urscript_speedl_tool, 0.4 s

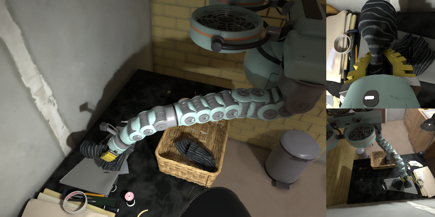R -218 723 486, -67 74 -5, 5 11 99, 3. Camera 818, 0 70 71, 100 0 0

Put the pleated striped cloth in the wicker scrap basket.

speedl(in_tool([0.059, -0.010, -0.066, 0.00, 0.00, 0.00]), a=5)
rq_move(242)
